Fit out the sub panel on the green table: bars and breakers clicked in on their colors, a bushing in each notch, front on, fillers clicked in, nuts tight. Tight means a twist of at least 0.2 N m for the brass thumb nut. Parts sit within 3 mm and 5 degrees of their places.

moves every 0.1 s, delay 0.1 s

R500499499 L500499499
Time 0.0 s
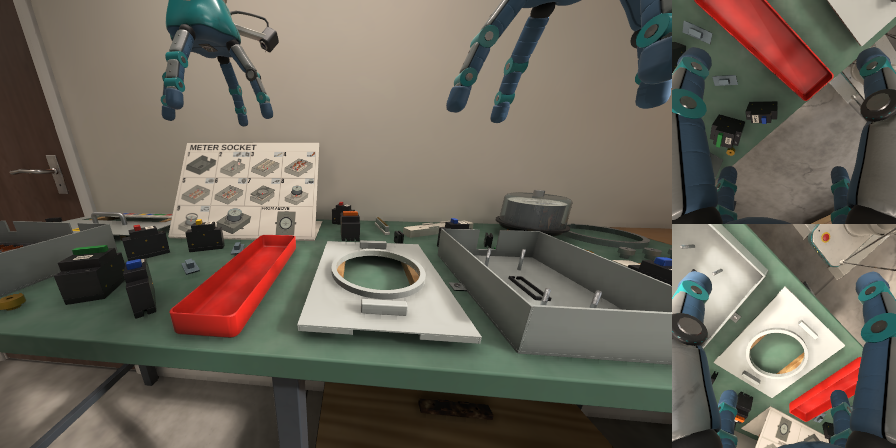C516 R545487300500600500401500511126t500427623i572500623m500572623r428500623e595412251 L458485334500600499599500489126t500573623i573500623m500427623r427500623e402441290 E507517

R500497499 L500497499
R500492499e502496501 L500492499e499499502
R500485499e504490502 L500485499e499496503
R500480499e504485503 L500479499e499490503
R500475498e504483502 L500475498e500486502
R500471499e504482500 L500471499e501483501
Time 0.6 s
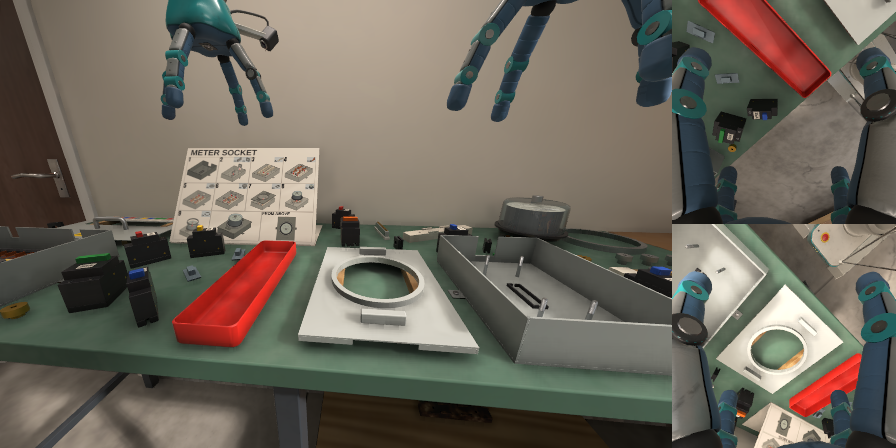C516 R545487300500600500401500512126t500427623i572500623m500572623r428500623e596413252 L458484334500600499599500489126t500573623i573500623m500427623r427500623e402444291 E507517

R500474499e503482500 L500474499e501483501
R500477499e502482501 L500478499e500484501
R499478499e502482502 L500479499e500484501
R499478499e502482502 L500478499e500483501
R500478499e502482501 L500477499e500482501
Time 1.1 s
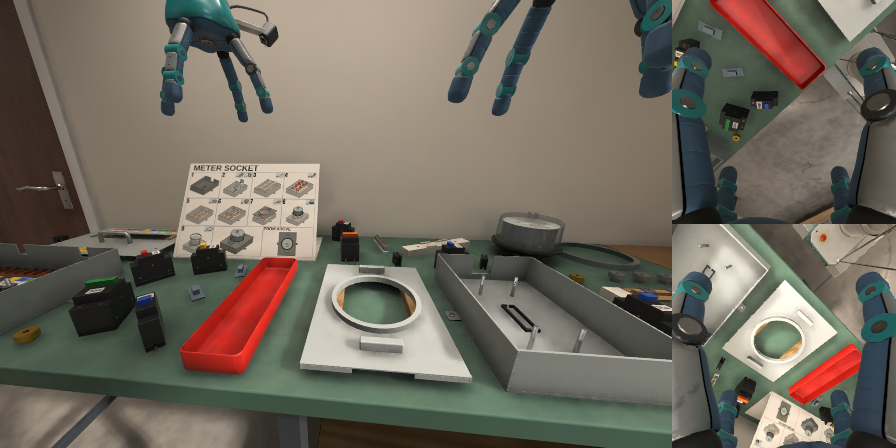C516 R545485300500600500401500511126t500427623i572500623m500572623r428500623e597415252 L458483334500600499599500489126t500573623i573500623m500427623r427500623e403447291 E507517

R500479499e502482501 L500478499e500483501
R500479499e502482502 L499479499e500484501
R500478499e503482502 L500478499e500483501
R500478499e503482502 L500478499e500482501
R500478499e503482502 L500478499e500482501
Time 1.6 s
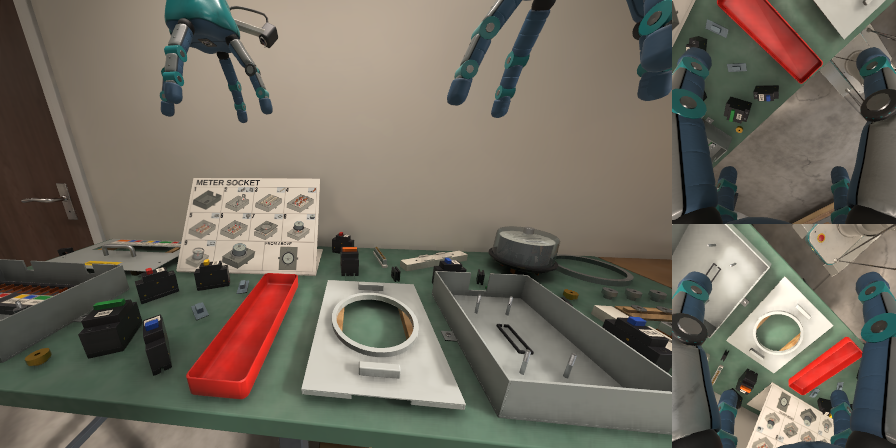C516 R545486300500600500401500511126t500427623i572500623m500572623r428500623e599416253 L458483334500600499599500489126t500573623i573500623m500427623r427500623e403448292 E507517

R500478499e503483503 L500477499e500483501
R500480499e503484503 L500480499e500485502
R500484499e504486504 L500485499e499487502
R500491499e504494505 L500491499e499494502
Re503501503
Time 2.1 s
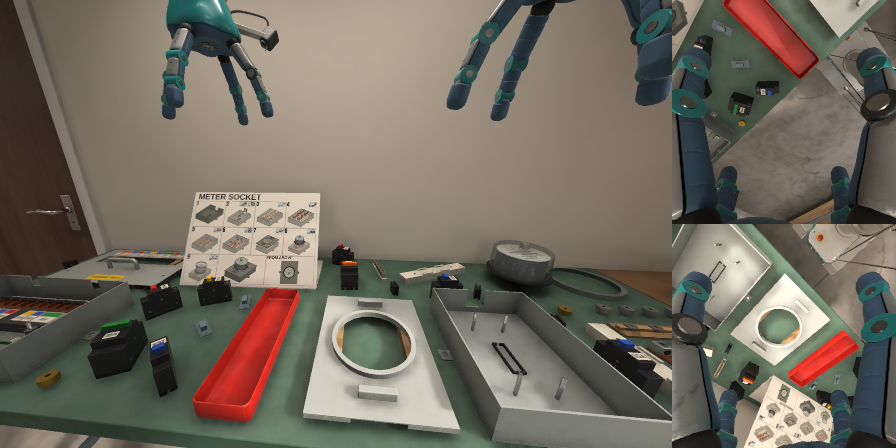C516 R545488300500600500401500511126t500427623i572500623m500572623r428500623e601420256 L458485334500600499599500489126t500573623i573500623m500427623r427500623e403452293 E507517

R500499499
hold
hold
hold
E493501
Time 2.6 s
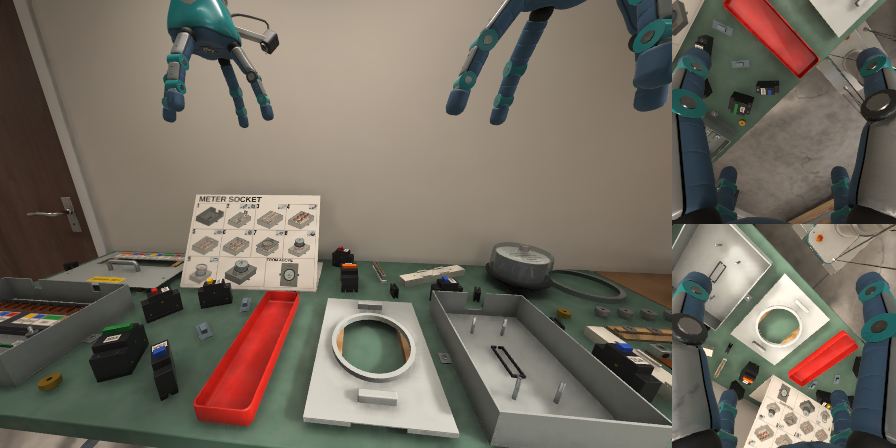C516 R545488300500600500401500512126t500427623i572500623m500572623r428500623e601421256 L458485334500600499599500489126t500573623i573500623m500427623r427500623e403452293 E507517

E472506
E441512
E407519
E379524
E360528
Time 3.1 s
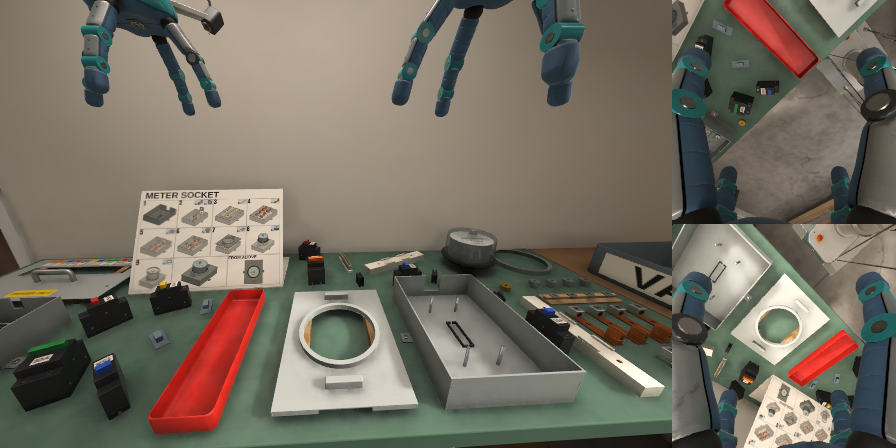C520 R524486309500600500401500485126t500427623i572500623m500572623r428500623e589419281 L431484319500600499599500515126t500573623i573500623m500427623r427500623e388451265 E491520

E353529
E357529
E375525
E403520
E439512
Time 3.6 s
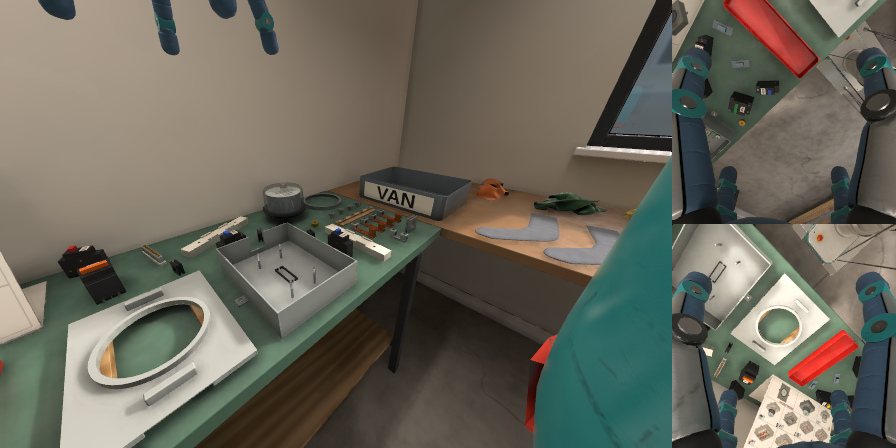C528 R461482303500600500437500422126t500427623i572500623m500572623r428500623e528416327 L385480248501600499563500578126t500573623i573500623m500427623r427500623e390447180 E449528

hold
hold
hold
hold
hold
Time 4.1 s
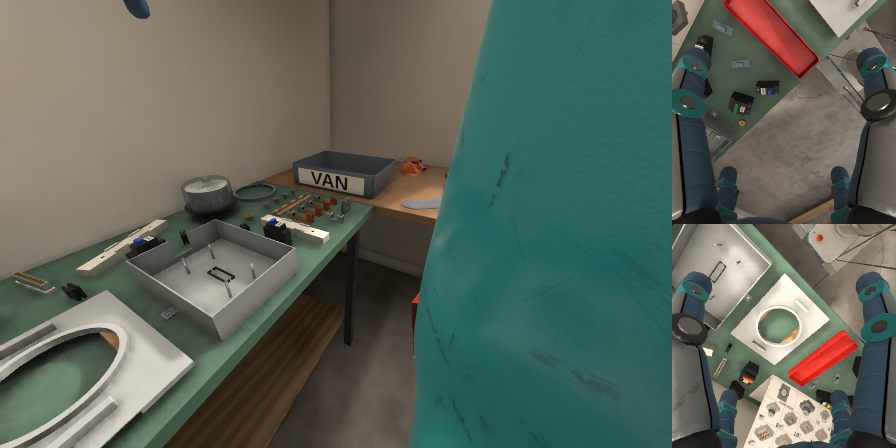C530 R449482297500600500450500414126t500427623i572500623m500572623r428500623e512415330 L383479230501600500550500587126t500573623i573500623m500427623r427500623e399447163 E440530

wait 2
B500500502
B500500506
B499500513
B499500520
B499501526
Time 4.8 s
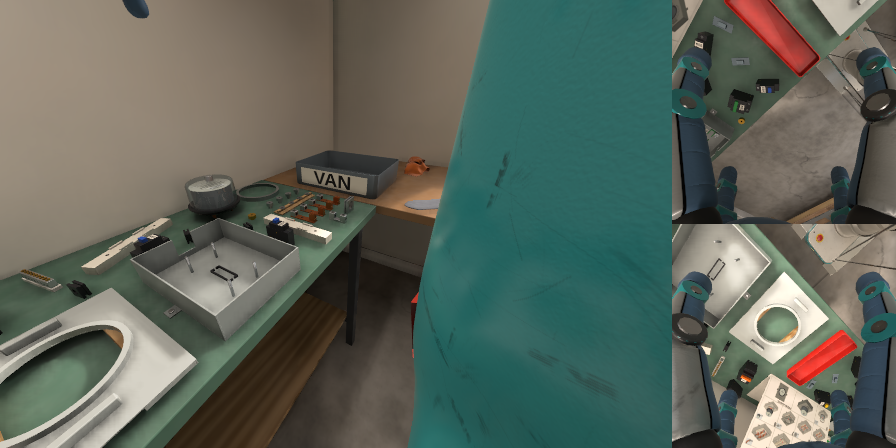C530 R449482296500600500450500414126t500427623i572500623m500572623r428500623e512415330 L383479230501600499550500587126t500573623i573500623m500427623r427500623e399446163 E440530

R501498498 L501498498 B498502530
B498503535
L501499499 B498504540
B498505544
L500499499 B497507550
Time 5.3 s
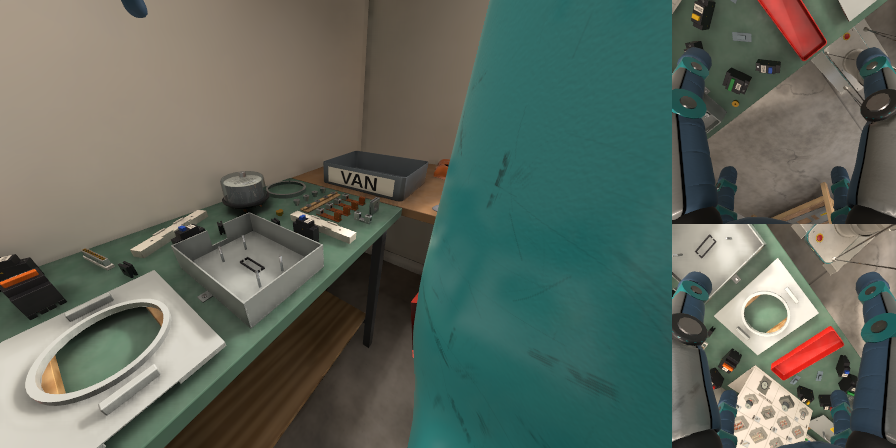C530 R449482296500600500450500414126t500427623i572500623m500572623r428500623e511415330 L383479230501600500550500587126t500573623i573500623m500427623r427500623e398447163 E440530

B497508555
R500499499 B497510560
B497512565
B497514569
L500499499 B498515575
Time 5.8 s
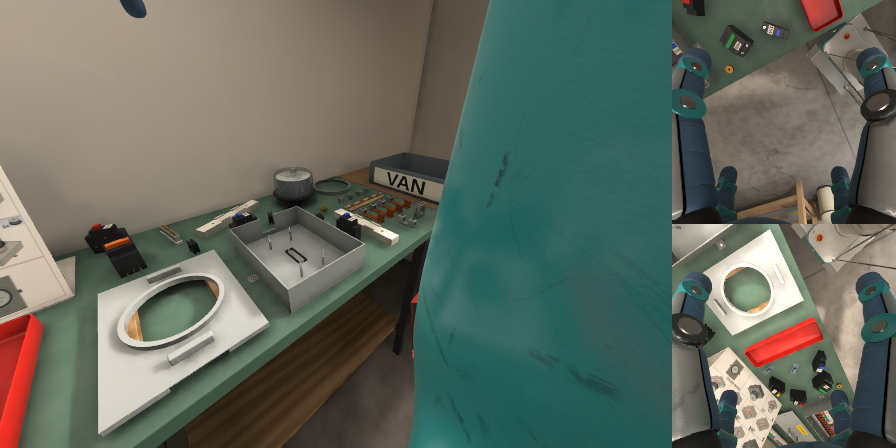C530 R449482296500600500450500414126t500427623i572500623m500572623r428500623e511415330 L383479230501600500550500587126t500573623i573500623m500427623r427500623e398447163 E440530

B498518579
B499520581
R500499500 B500522585
R499499499 B500524585
B500527582
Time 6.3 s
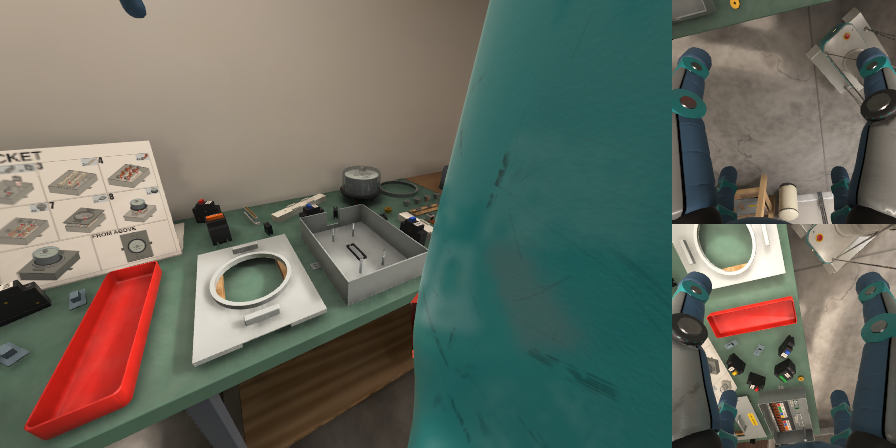C530 R449482296500600500450500414126t500427623i572500623m500572623r428500623e511415330 L383479230501600500550500587126t500573623i573500623m500427623r427500623e398447163 E440530

B499529584
B499532581
B499535579
B499537585
B498540578
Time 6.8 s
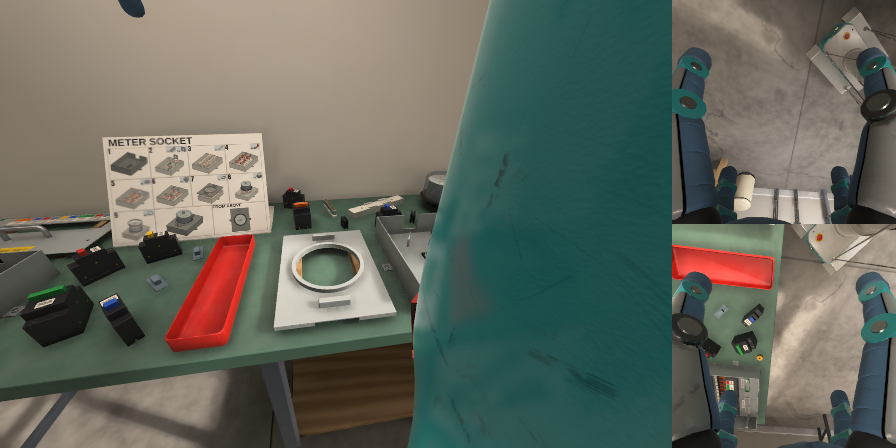C530 R449482296500600500450500414126t500427623i572500623m500572623r428500623e511415329 L383479229501600500550500587126t500573623i573500623m500427623r427500623e398447163 E440530

B498543573
L502498501 B497546579
B497548578
B497552569
B497554570
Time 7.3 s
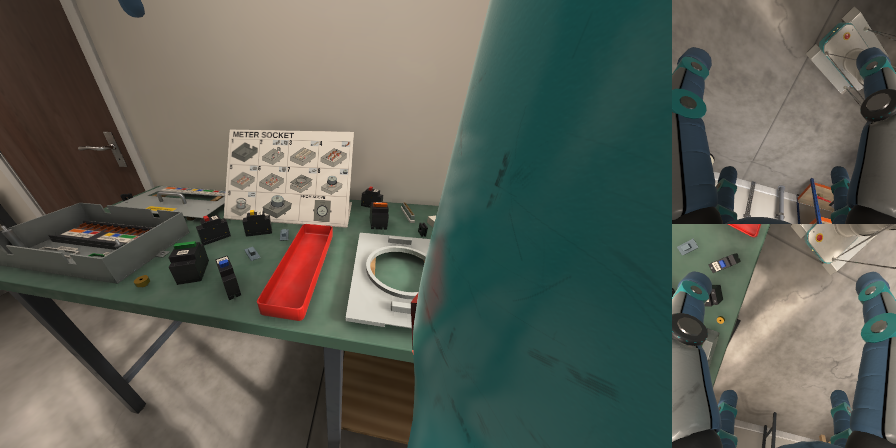C530 R449482296500600500450500414126t500427623i572500623m500572623r428500623e511415330 L383479229501600500550500587126t500573623i573500623m500427623r427500623e399447163 E440530

B497558563
B497561554
B496563552
B496566550
B496569546
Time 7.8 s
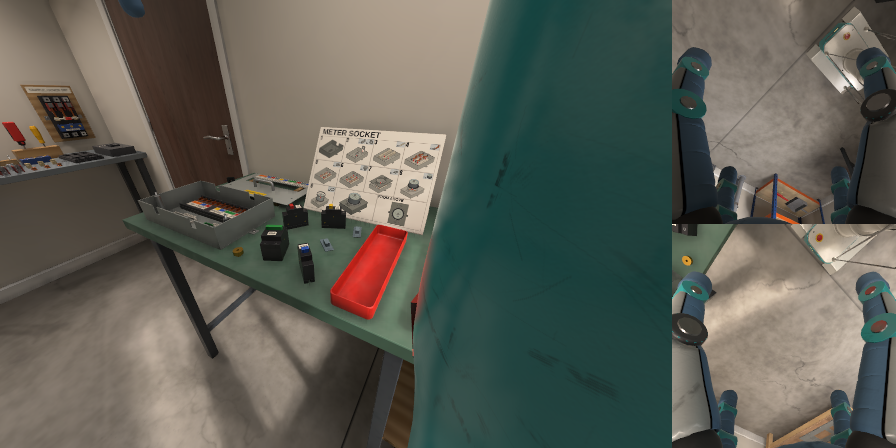C530 R449482296500600500450500414126t500427623i572500623m500572623r428500623e514415329 L383479229501600500550500587126t500573623i573500623m500427623r427500623e397447165 E440530

L500499500 B496572542
B495574538
B495576540
B495575564
R503497496 B498576574
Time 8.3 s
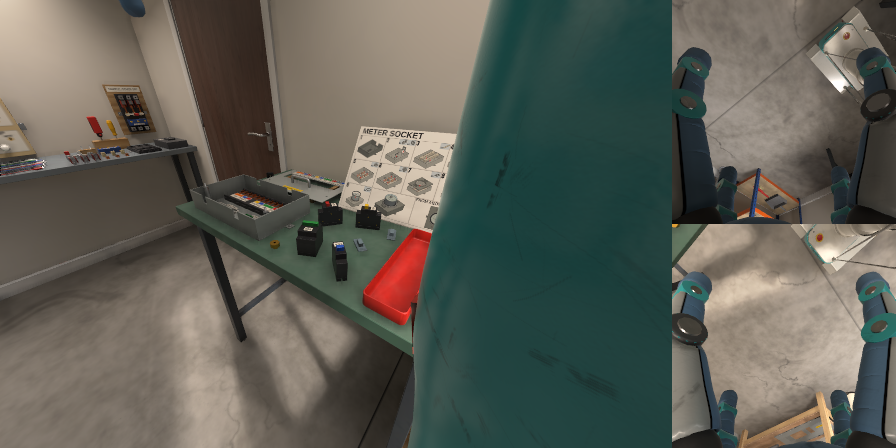C530 R449482296500600500450500414126t500427623i572500623m500572623r428500623e511415329 L383479230501600499550500587126t500573623i573500623m500427623r427500623e398447162 E440530

L496500496 B502578564
B506578544
B508578517
R505499504 L506497505 B508580501
L505497501 B506581497
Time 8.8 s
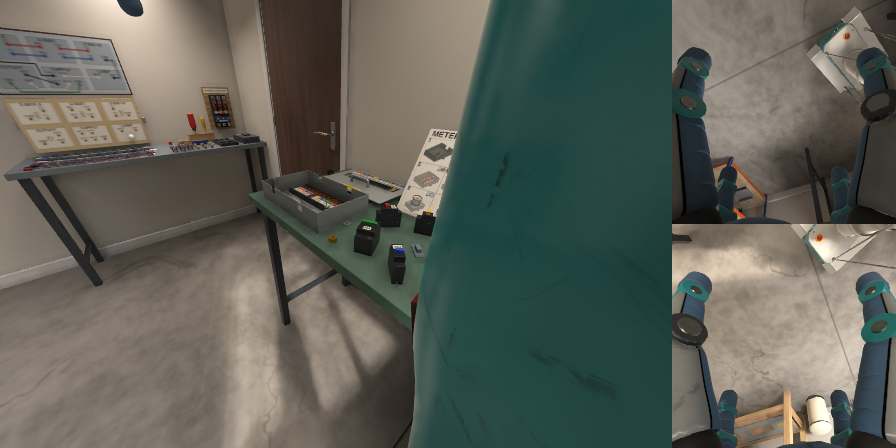C530 R449482296500600500450500414126t500427623i572500623m500572623r428500623e511415329 L383479230501600499550500587126t500573623i573500623m500427623r427500623e399447162 E440530

R502498497 B505581494
B504581495
hold
hold
hold
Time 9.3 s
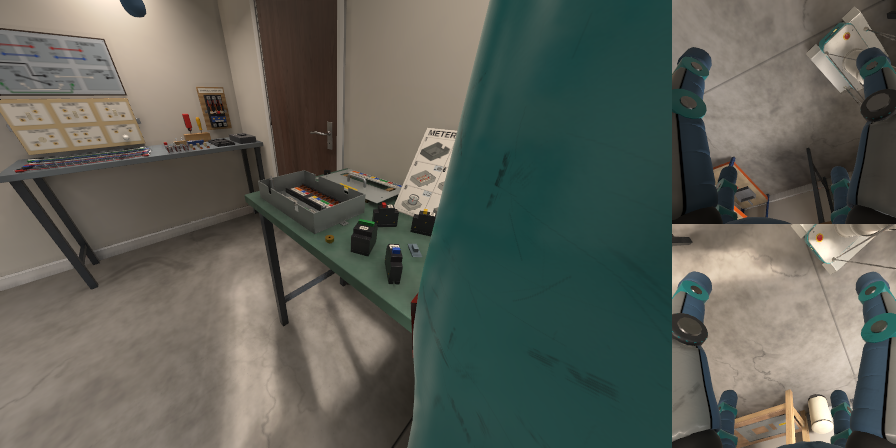C530 R449482296500600500450500414126t500427623i572500623m500572623r428500623e511415329 L383479230501600499550500587126t500573623i573500623m500427623r427500623e398447162 E440530

hold
hold
hold
hold
hold
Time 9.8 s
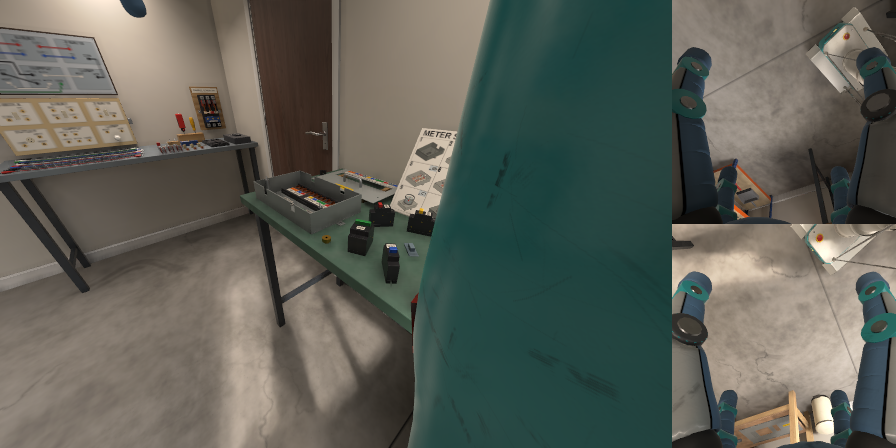C530 R449482296500600500450500414126t500427623i572500623m500572623r428500623e511415329 L383479230501600499550500587126t500573623i573500623m500427623r427500623e398447162 E440530

hold
R497499497
R498500501 L498500501 B499500487
L502499504 B493502468
R507498501 B486501478
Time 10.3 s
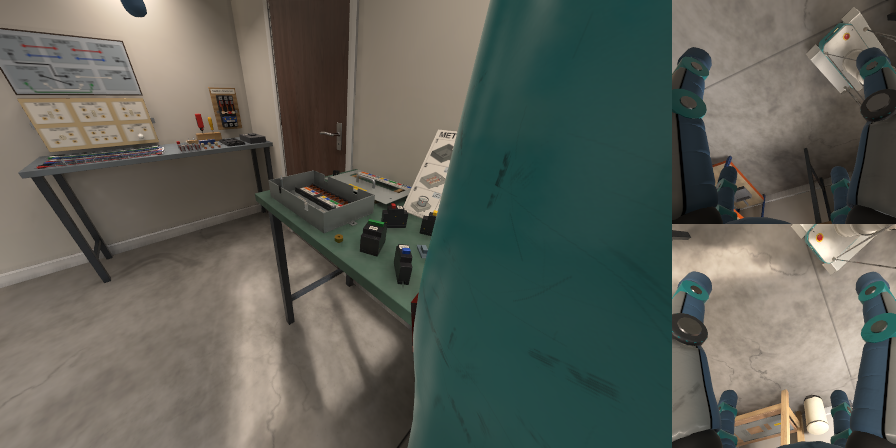C530 R449483296501600500450500413126t500427623i572500623m500572623r428500623e513415328 L382480229501600499549500587126t500573623i573500623m500427623r427500623e400446161 E440530

L510495497 B484500480
R500499498 B476497501
B468497496
B461497489
B453497483
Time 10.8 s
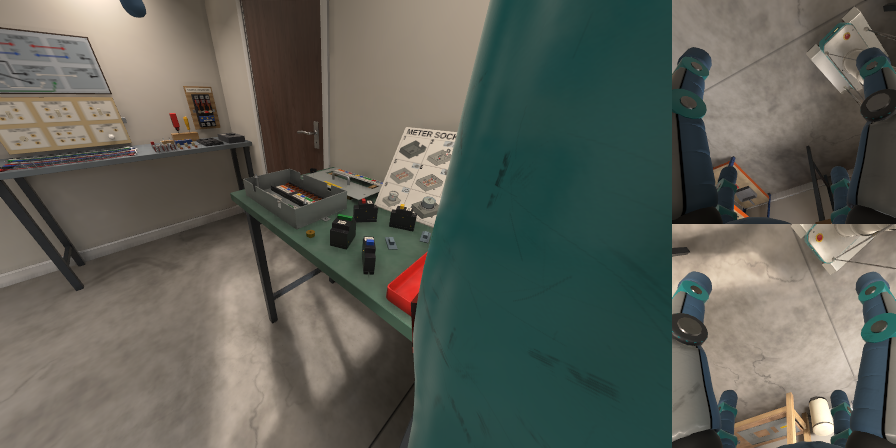C530 R449482296501600500450500414126t500427623i572500623m500572623r428500623e513415329 L383480230501600499550500587126t500573623i573500623m500427623r427500623e400446162 E440530

B447497478
R502498498 B442498473
R500499500 B437498468
L501499501 B433498467
B431498464
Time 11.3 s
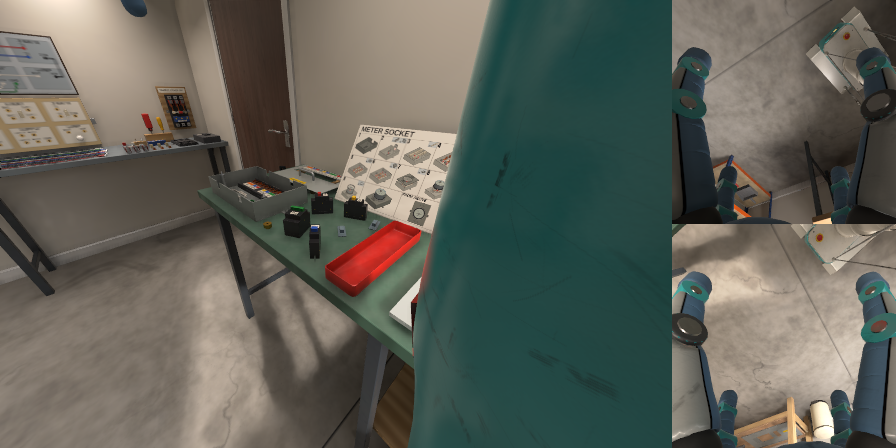C530 R449482296500600500450500414126t500427623i572500623m500572623r428500623e509415331 L383479230501600499550500587126t500573623i573500623m500427623r427500623e396446164 E440530

B428498461
B427499457
B428500454
B430500455
B431499456
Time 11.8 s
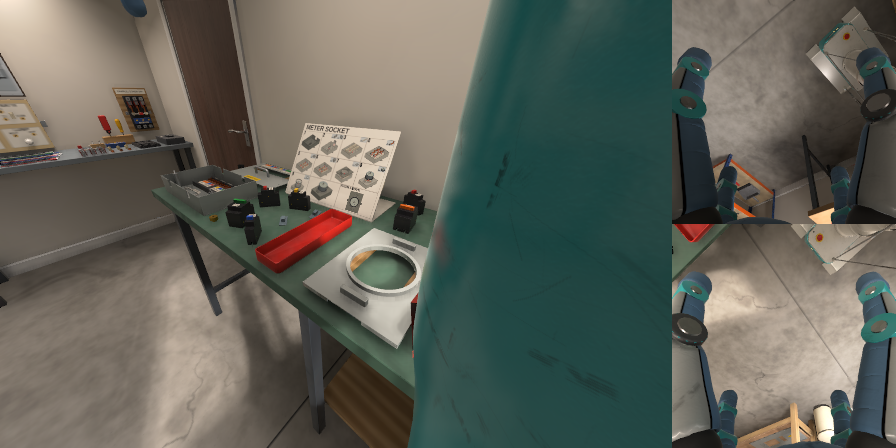C530 R449482296500600500450500414126t500427623i572500623m500572623r428500623e511415330 L383479230501600500550500587126t500573623i573500623m500427623r427500623e398447163 E440530

B433500457
B437500458
B441499461
B446499463
B453499463
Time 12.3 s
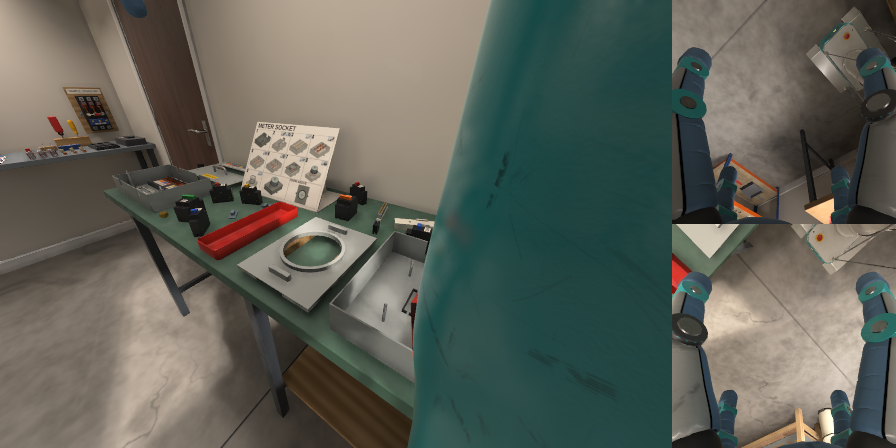C530 R449482296500600500450500414126t500427623i572500623m500572623r428500623e511415330 L383479230501600500550500587126t500573623i573500623m500427623r427500623e398447163 E440530

B460499466
B466499468
B473498471
B481498475
B490497478
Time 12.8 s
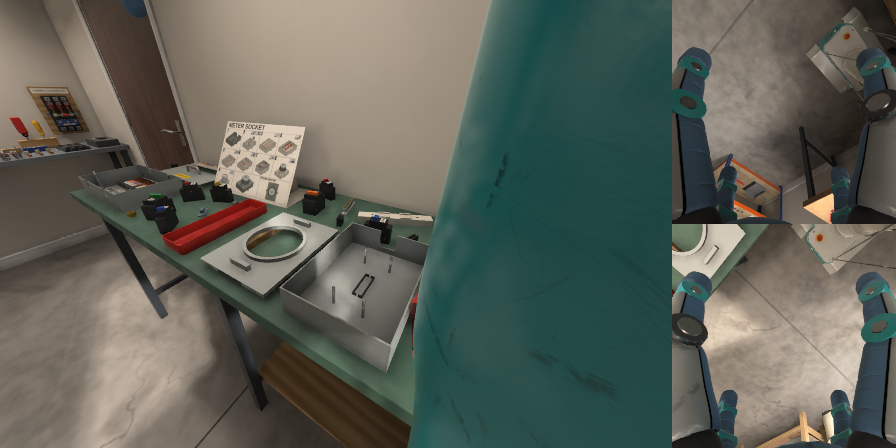C530 R449482296500600500450500414126t500427623i572500623m500572623r428500623e511415330 L383479230501600500550500587126t500573623i573500623m500427623r427500623e398447163 E440530

hold
R498500501 L498500501
hold
hold
hold
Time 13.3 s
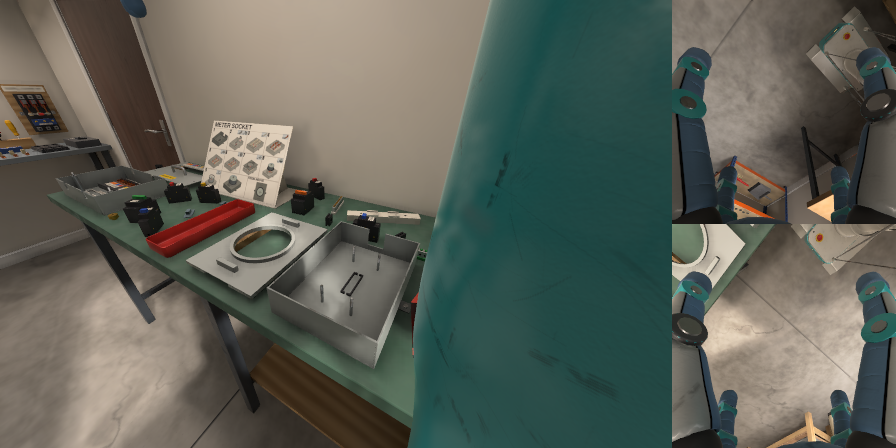C530 R449482296500600500450500414126t500427623i572500623m500572623r428500623e512415329 L383479230501600500550500587126t500573623i573500623m500427623r427500623e399446163 E440530

hold
hold
hold
hold
hold
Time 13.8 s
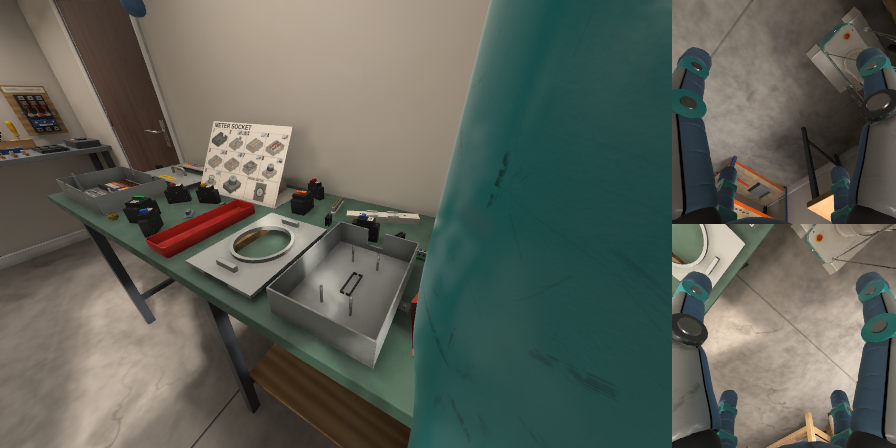C530 R449482296500600500450500414126t500427623i572500623m500572623r428500623e512415329 L383479230501600500550500587126t500573623i573500623m500427623r427500623e399447163 E440530

R507507510500504500500t500507500i493500500m500493500r507500500 B500500500
R512518521499509501500t500512500i488500500m500488500r512500500
R517526531498513501500t500511500
R520530536498515501500t500509499i490500499m500490499r510500499
R522532538498516501500t500506500i489500500m500489500r511500500
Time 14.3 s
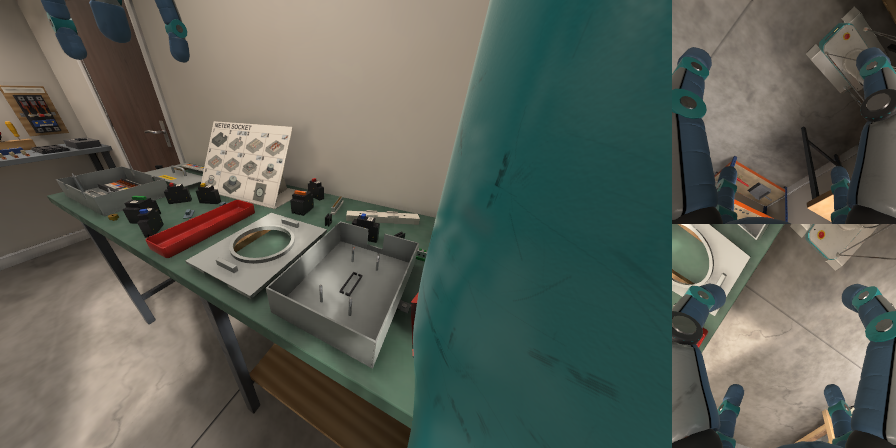C530 R455492308499600498436498424107t500440623i560500623m500560623r440500623e519419337 L383479230501600500550500587126t500573623i573500623m500427623r427500623e399447163 E440530

R522532538498516501500t500506500i489500500m500489500r511500500
R521532538498516500500t500505500i489500500m500489500r511500500
R521533538498516500500t500506500i496500500m500496500r504500500
R521533538498515500500t500507500i496500500m500496500r504500500
R521532538498515500500t500501500e521516512
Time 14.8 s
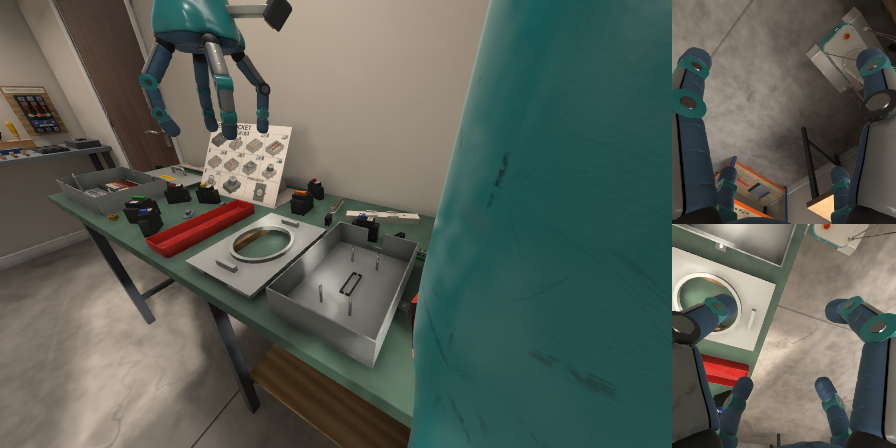C530 R467511329497600494416495446086t500449623i548500623m500549623r452500623e533429348 L383479230501600500550500587126t500573623i573500623m500427623r427500623e399447163 E440530

R521532538499516500500t500509500i479500497m500479497r521500497
R520531538499516500500t500501500i499500500m500499500r501500500
R520532538498516500500i499500500m500499500r501500500
R521532538497516500500t500500499i509500501m500509501r491500501
R521533538497516500500t500501500
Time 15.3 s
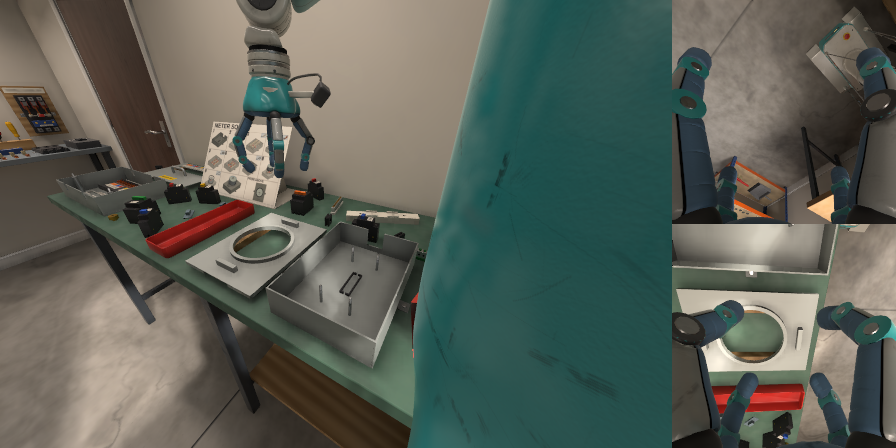C530 R478529349496599491404493473078t500452623i543500623m500543623r457500623e542439353 L383479230501600500550500587126t500573623i573500623m500427623r427500623e399447163 E440530

R521532538498515500500
R521532538498515500500
R519530536498515500500
R515524529498512500500
R511517520499508500500
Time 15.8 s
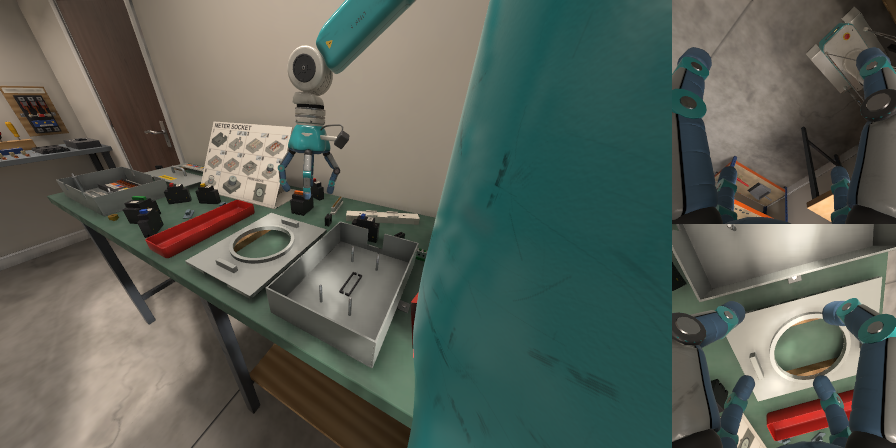C530 R488546369493599488400493500079t500453623i546500623m500546623r454500623e545448356 L383479230501600500550500587126t500573623i573500623m500427623r427500623e398447163 E440530

R506508510500504499500
R503502502500502500500
hold
R501498499
hold
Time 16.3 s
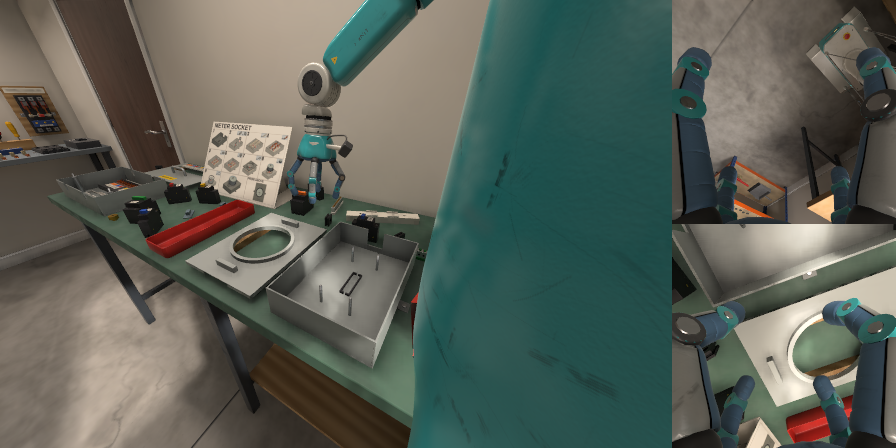C530 R489548371493599488400493504079t500453623i546500623m500546623r454500623e545450357 L383479230501600500550500587126t500573623i573500623m500427623r427500623e398447163 E440530

hold
R500498499
R501497499
R501497499
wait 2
B499500500
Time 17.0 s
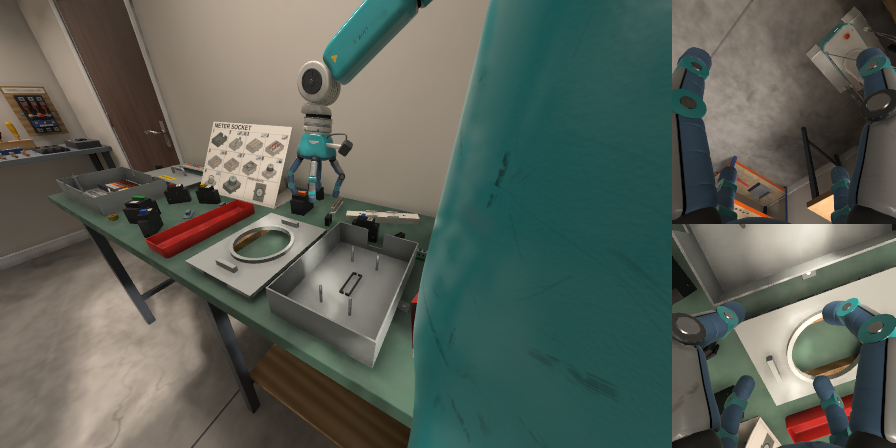C530 R489548371493599488400493504079t500453623i546500623m500546623r454500623e546449356 L383479230501600500550500587126t500573623i573500623m500427623r427500623e399447163 E440530

B491500500
B478500501
B464500500
B452501498
B445501498
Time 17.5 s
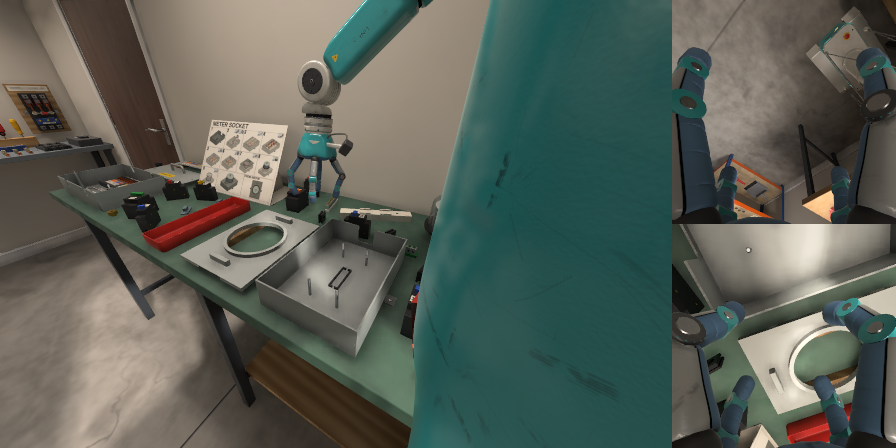C530 R490548371493599488400493504079t500453623i546500623m500546623r454500623e546449356 L383479230501600500550500587126t500573623i573500623m500427623r427500623e399446163 E440530

B445501499
B449501500
B458501500
B471501501
hold
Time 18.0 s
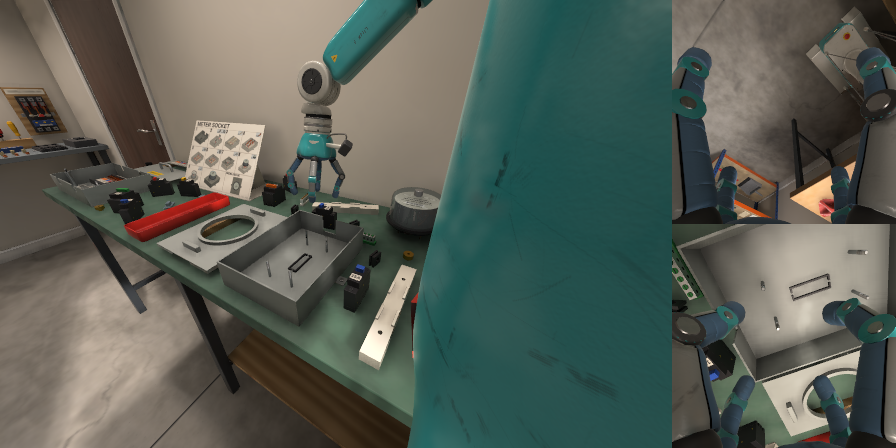C530 R489547371492599488400493504079t500453623i546500623m500546623r454500623e545449357 L383479230500600500550500587126t500573623i573500623m500427623r427500623e398447163 E440530

hold
hold
hold
hold
hold
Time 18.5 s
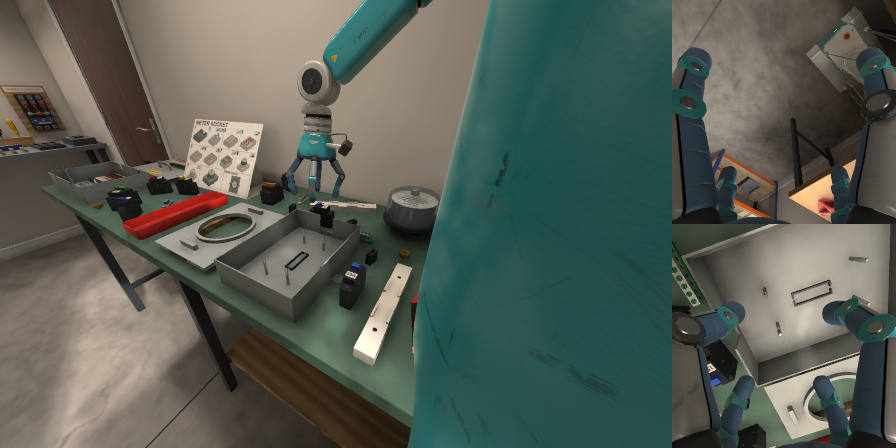C530 R489548371493599488400493504079t500453623i546500623m500546623r454500623e546449356 L383479230501600500550500587126t500573623i573500623m500427623r427500623e399447163 E440530

hold
hold
hold
hold
R514498503 B500500500
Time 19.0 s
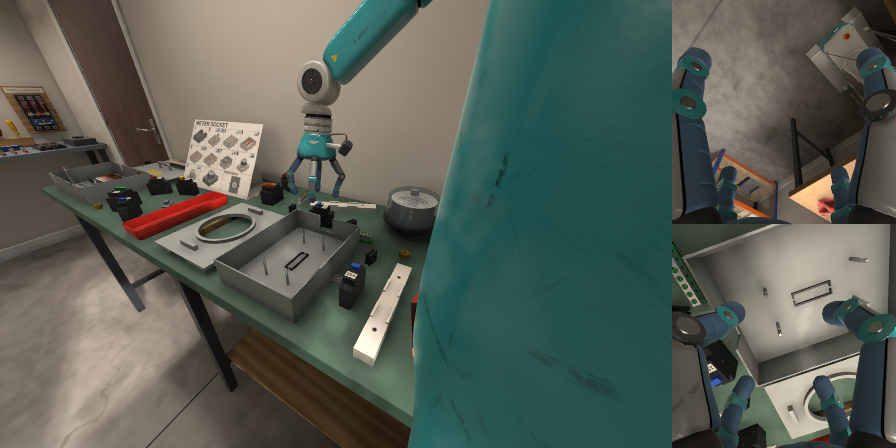C530 R489548371493599488400493504079t500453623i546500623m500546623r454500623e546449357 L383479230501600500550500587126t500573623i573500623m500427623r427500623e398447163 E440530

R526499509
R539499513e534504497
R546499515
R550500516500501500500
R547504515
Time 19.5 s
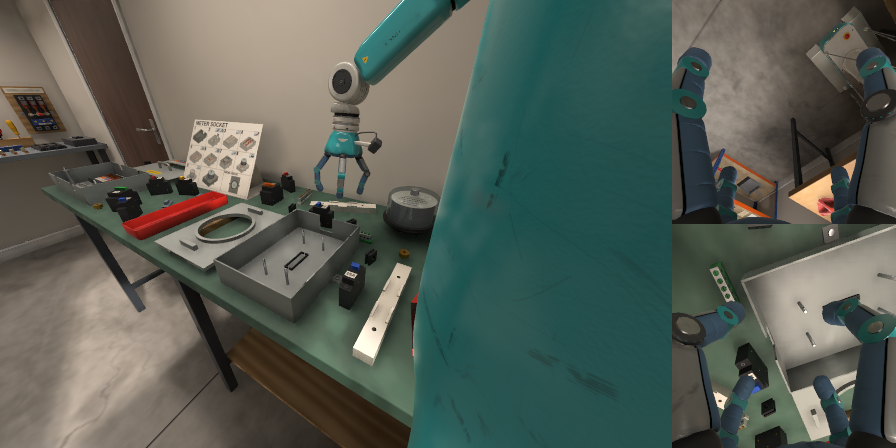C530 R509548378493599488400493505079t500453623i546500623m500546623r454500623e562450354 L383479230501600500550500587126t500573623i573500623m500427623r427500623e398446163 E440530

R535519511
R522535507
R510544503
R503545501
R500537499
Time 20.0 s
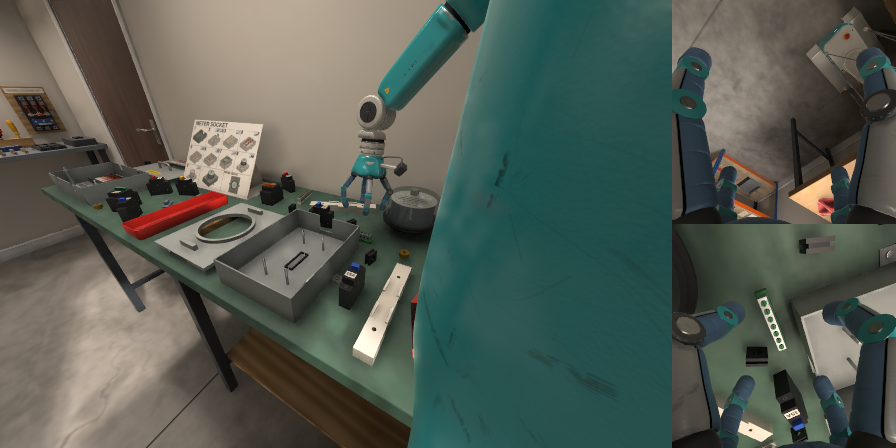C530 R520566381493599488400493505079t500453623i546500623m500546623r454500623e559458357 L383479230501600500550500587126t500573623i573500623m500427623r427500623e399446163 E440530

R500525499
R501512499
hold
hold
R501503499
